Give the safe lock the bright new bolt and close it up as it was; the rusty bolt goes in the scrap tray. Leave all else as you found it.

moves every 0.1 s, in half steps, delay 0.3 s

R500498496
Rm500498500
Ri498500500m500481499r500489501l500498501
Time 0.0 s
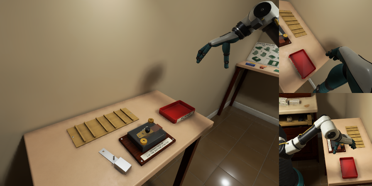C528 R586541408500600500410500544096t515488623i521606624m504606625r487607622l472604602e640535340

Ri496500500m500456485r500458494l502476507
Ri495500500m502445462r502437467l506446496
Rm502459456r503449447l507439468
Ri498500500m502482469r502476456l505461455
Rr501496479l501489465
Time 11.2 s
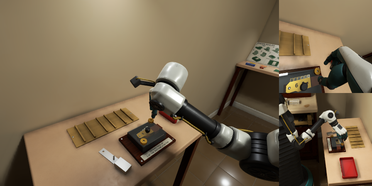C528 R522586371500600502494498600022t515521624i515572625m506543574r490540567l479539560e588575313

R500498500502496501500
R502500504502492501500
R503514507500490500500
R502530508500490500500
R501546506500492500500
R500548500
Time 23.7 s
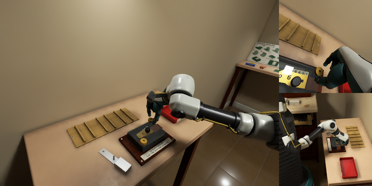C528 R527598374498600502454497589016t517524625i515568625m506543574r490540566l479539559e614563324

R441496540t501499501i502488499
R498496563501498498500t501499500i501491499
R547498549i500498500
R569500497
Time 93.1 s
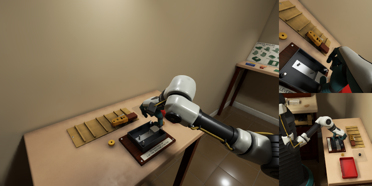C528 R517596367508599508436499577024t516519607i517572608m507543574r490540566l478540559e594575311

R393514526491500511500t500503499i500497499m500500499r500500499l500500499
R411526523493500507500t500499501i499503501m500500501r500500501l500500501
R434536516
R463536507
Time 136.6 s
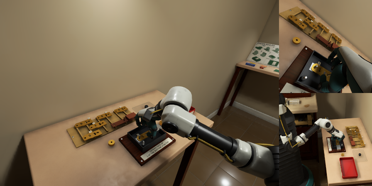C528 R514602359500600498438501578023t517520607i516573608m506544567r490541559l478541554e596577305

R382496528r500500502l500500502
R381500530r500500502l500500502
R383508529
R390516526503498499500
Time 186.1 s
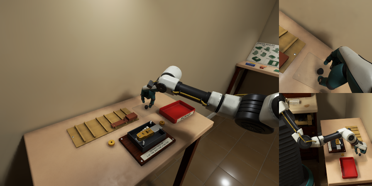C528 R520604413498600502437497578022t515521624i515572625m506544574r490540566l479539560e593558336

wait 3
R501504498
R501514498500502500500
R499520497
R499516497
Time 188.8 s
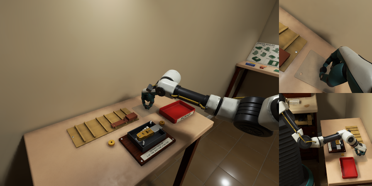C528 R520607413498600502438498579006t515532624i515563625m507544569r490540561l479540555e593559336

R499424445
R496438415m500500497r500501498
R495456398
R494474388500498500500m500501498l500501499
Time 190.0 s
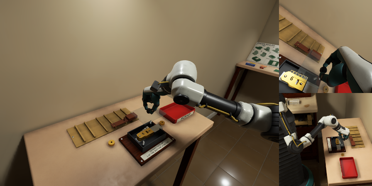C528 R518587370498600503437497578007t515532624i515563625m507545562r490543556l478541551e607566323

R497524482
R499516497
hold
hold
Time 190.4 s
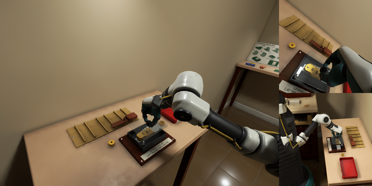C528 R518591358498600503437497578007t515532624i515563625m507545562r490543556l478541551e603575310

hold
hold
hold
R497496498
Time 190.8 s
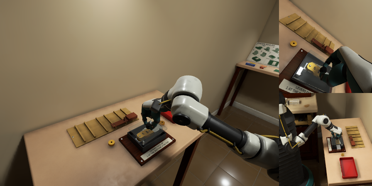C528 R518593358499600502437497577007t515532624i515563625m507545562r490543556l478541551e604575309

hold
hold
R498498499
hold
hold
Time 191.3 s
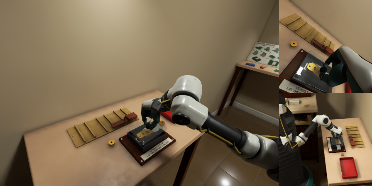C528 R518593358499600502437497577007t515532624i515563625m507545562r490543556l478541551e603575309

hold
R498498496500502500500
R498502496500504500500
R498504496
R498506499
R498508499
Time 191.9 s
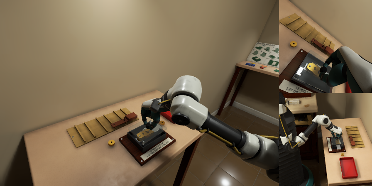C528 R518594358498600502438497578007t515532624i515563625m507545562r490543556l478541551e603575308

R498510499
R499510497
R499510497
R499510497
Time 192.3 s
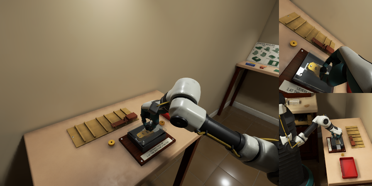C528 R517596358498600502438497579007t515532624i515563625m507545562r490543556l478541551e602576307

R499508497
hold
hold
hold
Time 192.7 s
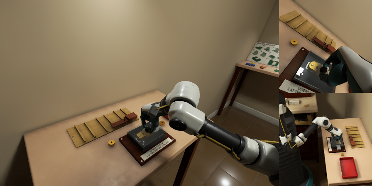C528 R518598358499600502438497579007t515532624i515563625m507545562r490543556l478541551e603576306

Rt500503499i500496499
Rt500501500i500499500
Rt500498500i500502500
R497494498t500496500i500504500
R498482499t500492500i500507500m500500502r500499502l500499501
R501468503i500507500m500498507r501497503l501497503
R515460518500502500500m500498508r500498506l501498505
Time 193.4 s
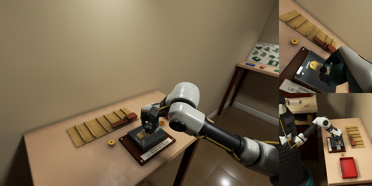C528 R518598358499600502438497579010t515530624i515565625m507545562r490543556l478541551e603576306

R529460537500506500500m499499507r500499504l501499503
R541470551500520500500t500499501m499501505r500500503l500500502
R544482558500532500500t500499501r500500502l500500502
R550494564500540500500m500500502r500500502
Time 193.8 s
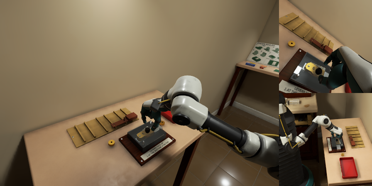C528 R520592361498600502439497580019t515523624i515572625m507543570r490540561l479539555e608571315

R554504569500540500500r500500502
R551522566500534500500m500500501r500500502l501500502
R544538558500528500500r500500502
R531556540r500500502
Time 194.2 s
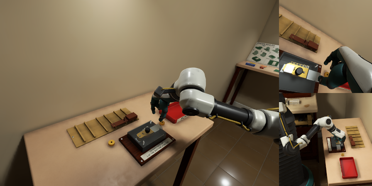C528 R530590374499600502460497591020t515522625i515572625m506543573r490540563l478539557e618557329

R519564526503506499500l500500501
R510558511
R502540504
R498518499
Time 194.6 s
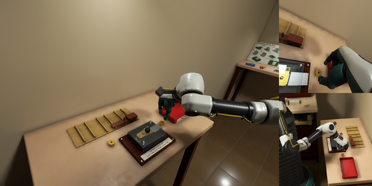C528 R537601383499600502471498596021t515522625i515572625m506543574r490540566l479539559e621555329

hold
hold
hold
R498506499
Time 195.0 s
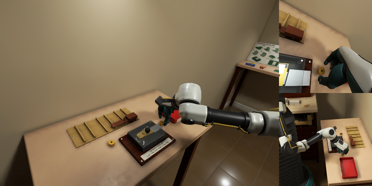C528 R537606384499600503471497596021t515522625i515572625m506543574r490540566l479539559e619559325

R498512499
R498518499
R498514499
R498508499
hold
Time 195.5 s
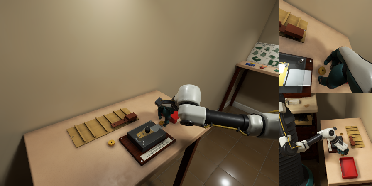C528 R538608384499600503471497596021t515522625i515572625m506543574r490540566l479539559e619561324

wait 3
Rt500511500i500490501
hold
Rt500506499i500490500
Rt501502499i500497499
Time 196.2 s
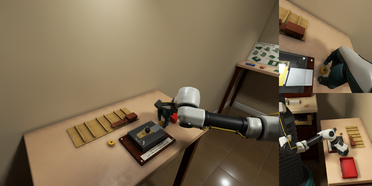C528 R537610384499600503471497596020t515522625i515572625m506543574r490540566l479539559e618562323

Rt501506498i501493498m500500499r500500499l500500499
Rt501512497i501490497m500500497r500500497l501500498
Rt501514496i501488496l501500497
Rm500500497r500500497
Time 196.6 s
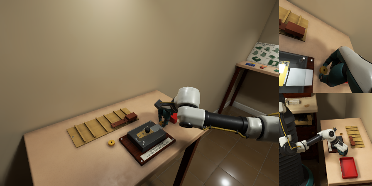C528 R538610384499600503471497596011t515528625i515565626m506543574r490540566l479539559e618562323

Ri502488497m500500497r500500497l501501497
Rm500500497r500500497
R498490499498502499500t501512497m500500497r500500497l500500498
R498478499m500500497r500500497l500500498
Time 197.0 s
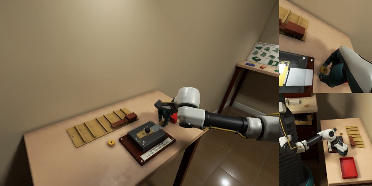C528 R538610384499600503471497596009t514530624i515564625m506544571r490540563l479539556e618562323

R497460498500500500500
R493442493t502512497i502488496m500500497r500501498l500501498
R486434489500494500500
R477440484500486500500
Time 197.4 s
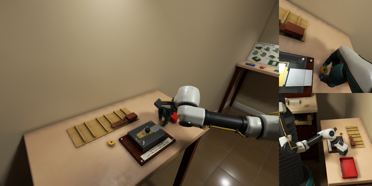C528 R537608384499600502472497596009t514530624i515564626m506544567r490540559l479539553e619560325

R475456480500476500500m500501498r499501499l500501499
R473472479500468500500
R470484479500462500500
R467490477500460500500r500501499l500501499
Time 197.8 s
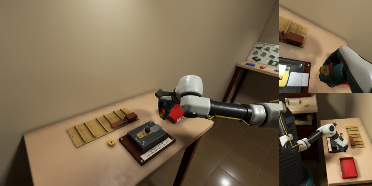C528 R535597382499600503466497594009t514529624i516564625m506544564r490541558l479540552e621552332

R467494477500462500500
R469498478500462500500
R474500482500466500500
R479500485500470500500
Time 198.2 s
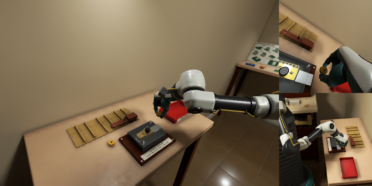C528 R529594378499600503444497583010t514529624i516564625m506545563r490542556l478542551e622549334

R481502486500480500500
R479504485
R481506486
hold
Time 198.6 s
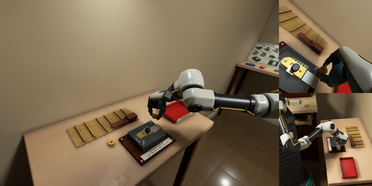C528 R525594375498600502427497569010t514529624i516564625m506545563r490542556l478542551e621549335

hold
hold
hold
hold
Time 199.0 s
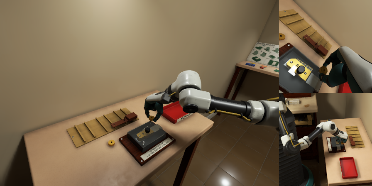C528 R522595373498600502426497567010t514529624i516564625m506545563r490542556l478542551e618555331

hold
R497498498
R495502497
R497504498
R497506498
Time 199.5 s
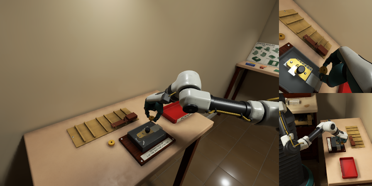C528 R522595373498600502426497567010t514529624i516564625m506545563r490542556l478542551e618555331

R498506499
R498506499
hold
R498500499
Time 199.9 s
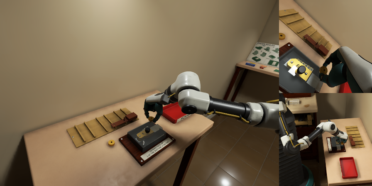C528 R522597373498600502426497567010t514529624i516564625m506545563r490542556l478542551e617557329

R498498499500500500500
Rt503513497r500501500
hold
hold
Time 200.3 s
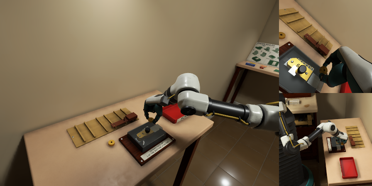C528 R522598373498600502426497567010t514529624i516564625m506545563r490542556l478542551e617558329

R499498497500516500500
R498498496500532500500
R498498496500540500500
R497498498500542500500
R498498499500542500500
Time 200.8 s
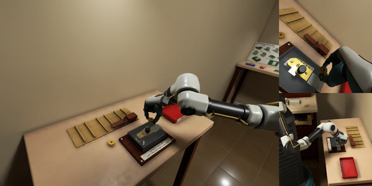C528 R522598373498600502430497571010t515529625i516564625m506545563r490543556l478542551e615561326

R498498499500542500500
R498498499501542498500
R498498499501542498500
R498498499501542498500
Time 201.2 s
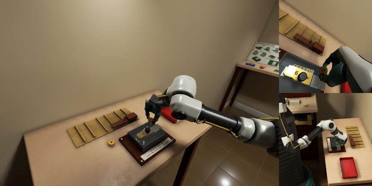C528 R522598373498600502452497588010t515530624i516564625m506545563r490543556l478542551e605570318

R498498499500540500500
R498498499500526500500
hold
hold
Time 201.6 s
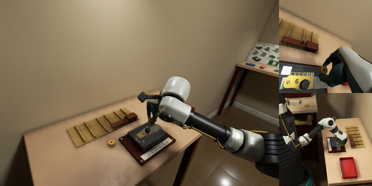C528 R522598373499600503479497598010t515529625i516564625m506545563r490543556l478542551e594575311

R486498496t503509498i501491498
R475498491500498500500t501503499i500497499
R475498475500496500500t500499500i500501500
R494498464t499495500i500505500
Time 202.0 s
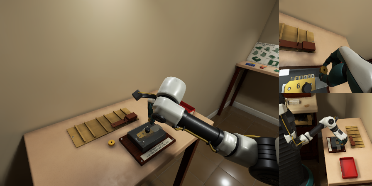C528 R522598373499600503487497599010t515529625i516564625m506545563r490543556l478542551e592576310

R533496473500496500500
R562496498500496500500
R552498541
R518500565499498497500i498489498
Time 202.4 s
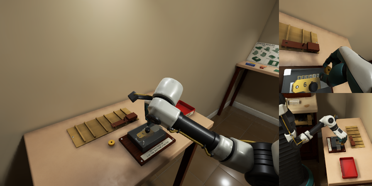C528 R519598369499600503485497599013t515528624i516568626m506545563r490543556l478542551e591578305

R464496551i499492499m500500501
R432496507500496500500i499498500m500499505r500498504l500499501
R447496453t504503500m500499506l501497503
R484496427502496501500t514507500i500501500r500499504
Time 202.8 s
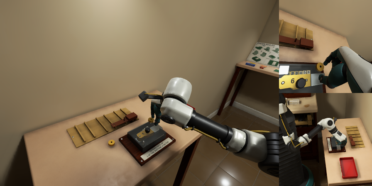C528 R525598377499600503482497598016t514525624i516568625m506545563r490543556l478542551e597573315

R536498449t511509500r500500502
R566498491500496500500t502502500m500500502r500499503l500501504
R551500543t499500500m500500504r500499503l500501504
R517502567498498499500i498490499m500500503r500500502
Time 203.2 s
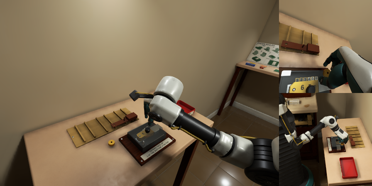C528 R519598369500600503480497598015t515525624i515567625m506544568r490541560l479539553e593577306

R463496548500498500500i499493499r500500502
R432494503i499498500m500500502r500500502l500500501
R448494451502498501500t503504500
R484494427502496501500t512508500i500501500m500500501l500499501
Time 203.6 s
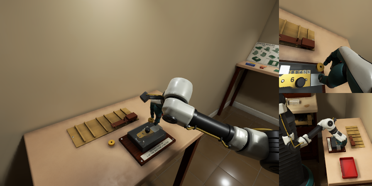C528 R525599378499600502477498597016t515524624i516568626m506544572r490540563l478540557e599572316

R539498451t509510500
R568500493500498500500t502502500m500500501
R550500545500498500500l501500501
R513502567498498499500t499499500i498488498
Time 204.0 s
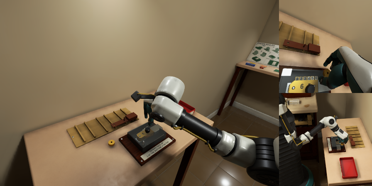C528 R519598369500600503475497597015t515526624i515568625m506543573r490540565l478539558e595577307

R457494546500496500500t499499500
R429494501i500498500r500500501
R450494448500496500500
R489494425t513508500i500501500
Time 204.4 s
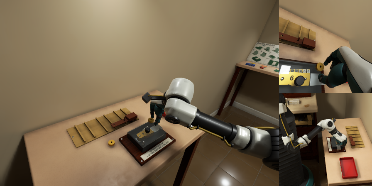C528 R525599378499600503473497596015t515525625i515568625m507543574r490540565l479539559e600572317

R543498453500498500500t510510499
R567500499500498500500t502503500
R548500548501496498500t499500500
R510502567i498489499
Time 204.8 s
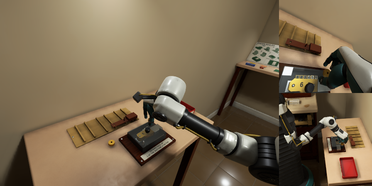C528 R519598369499600502471497596015t515525624i515567625m507543574r490540566l479539559e597576308

R456496541500498500500
R429496496500498500500i500498500
R451494446500496500500
R493494428501496503500t514507501i500501500
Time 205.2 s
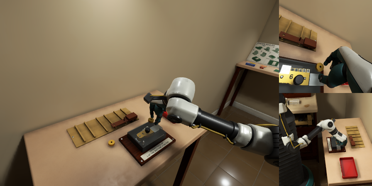C528 R525599378499600503469497595015t515526624i515568625m506543574r490540566l479539559e601571318

R544498454t511510500
R568500500500498500500t502502500
R545500549499498497500t499500500
R506502567499498497500t498499500i498489499
